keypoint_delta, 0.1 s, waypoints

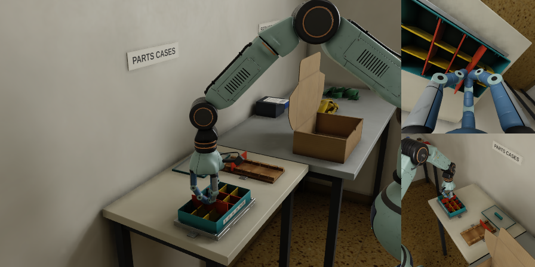R 6 558 951, 3 100 -3, -55 -2 -83, 0, tips 0 -9 146, 5 4 145, -5 4 145. Base. Camera 626, -1 35 93, 100 3 0

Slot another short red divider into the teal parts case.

R506506496507500531476500483t500525483i474484476m528482475 B499500500
